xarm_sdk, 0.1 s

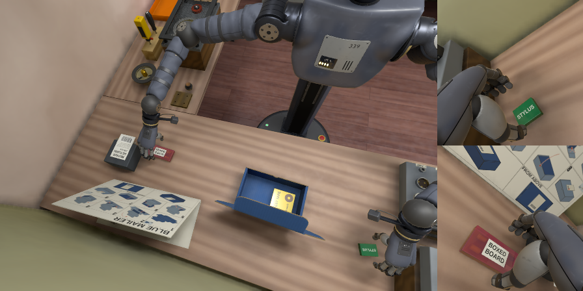R 489 -600 60, 0 -10 -100, 100 -1 0, 80, tips 15 0 124, 21 94 125, 4 95 125, -12 95 121, -27 96 107. L 611 294 76, 0 0 -100, -99 -17 0, 66, tips 15 -6 124, 21 -87 125, 4 -87 125, -12 -88 122, -28 -90 109. Base. Camera 716 -125 929, -33 -23 -91, -33 94 -11
right.set_servo_cartesian([488.8, -600.4, 60.4, 179.9, 5.7, 89.1])
right.set_gripper_position(707)
right.move_thumb(15.0, -0.2, 124.3)
right.move_index(20.9, 94.2, 125.3)
right.move_middle(4.2, 95.2, 125.2)
right.move_ring(-12.5, 95.0, 121.1)
right.move_little(-27.5, 95.8, 106.7)
left.set_servo_cartesian([611.0, 293.5, 76.0, 179.9, -0.2, -80.1])
left.set_gripper_position(587)
left.move_thumb(14.7, -6.1, 124.0)
left.move_index(20.9, -87.4, 124.9)
left.move_middle(3.9, -87.4, 125.0)
left.move_ring(-12.5, -88.0, 121.7)
left.move_little(-27.9, -90.1, 108.9)
base.move(0.0, 0.0, 0.0)

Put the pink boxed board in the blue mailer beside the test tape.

right.set_servo_cartesian([488.6, -601.4, 36.8, 179.9, 5.7, 88.7])
right.set_gripper_position(646)
right.move_thumb(15.0, 3.7, 124.3)
right.move_index(20.9, 91.1, 125.8)
right.move_middle(4.2, 92.7, 125.2)
right.move_ring(-12.5, 91.1, 121.1)
right.move_little(-27.5, 92.8, 107.7)
left.set_servo_cartesian([611.0, 293.7, 75.9, 179.9, -0.2, -80.1])
left.set_gripper_position(590)
left.move_thumb(14.7, -5.9, 124.0)
left.move_index(20.9, -87.6, 124.9)
left.move_middle(4.0, -86.8, 125.0)
left.move_ring(-12.4, -87.4, 121.7)
left.move_little(-27.7, -90.2, 109.2)
base.move(-0.1, 0.0, 0.0)
